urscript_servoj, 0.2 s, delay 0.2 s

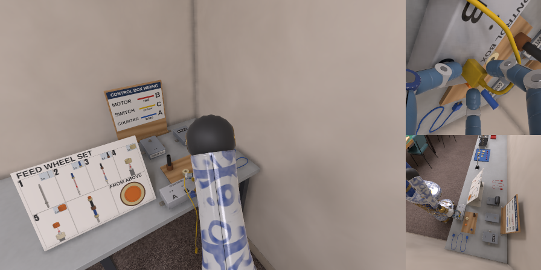R joints 19 34 -17 120 114 32 -136, 560 -219 851, 68 -1 -73, 73 0 68, 33, tips 0 -23 145, 22 12 147, -22 12 147. Torso joints 484. Base. Head -33 35. Camera 13 103 1527, 69 -45 -57, -55 -83 0
servoj([0.3299, 0.5991, -0.2972, 2.0907, 1.9867, 0.5527, -2.3761])
rq_move(196)
set_thumb([0.000, -0.023, 0.145])
set_index([0.022, 0.012, 0.147])
set_middle([-0.022, 0.012, 0.147])
set_torso([0.484])
set_base([0.000, 0.000, 0.0000])
set_head([-0.5839, 0.6044])

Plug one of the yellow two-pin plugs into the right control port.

servoj([0.3300, 0.6102, -0.2979, 2.0928, 1.9946, 0.5540, -2.3842])
rq_move(169)
set_thumb([0.000, -0.046, 0.150])
set_index([0.022, 0.013, 0.147])
set_middle([-0.022, 0.013, 0.147])
